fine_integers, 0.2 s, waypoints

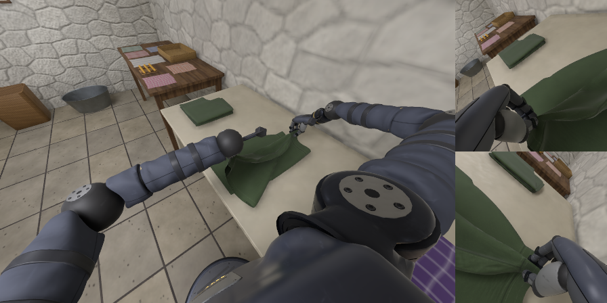R 400 -671 877, 0 0 -100, 100 -4 0, 0, tips 19 44 122, 21 60 126, 4 56 125, -13 51 122, -28 53 110. L 428 -282 937, -4 -17 -98, -97 25 0, 0, tips 16 -48 121, 17 -59 126, 4 -52 124, -13 -49 122, -27 -51 109. Base. Head -35 48. Camera 115 -46 1403, 55 -38 -74, -57 -82 0
39998,-67113,87724,-22647,-21739,-21,0,1897,4383,12168,2116,6032,12612,396,5551,12534,-1269,5086,12168,-2790,5278,10963,42793,-28242,93734,18317,-23737,1647,0,1629,-4770,12139,1698,-5883,12625,439,-5178,12446,-1266,-4869,12183,-2725,-5064,10950,0,0,0,-6109,8382

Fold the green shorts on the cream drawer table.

38473,-67082,87802,-22634,-21726,-34,0,1955,6992,10754,1981,3846,11691,479,4553,12014,-1269,5079,12169,-2783,5273,10964,42796,-28244,93744,18317,-23739,1649,0,1941,-7178,10792,1982,-3620,11705,461,-4490,12058,-1267,-4909,12184,-2711,-5110,10950,1374,0,0,-6098,8381
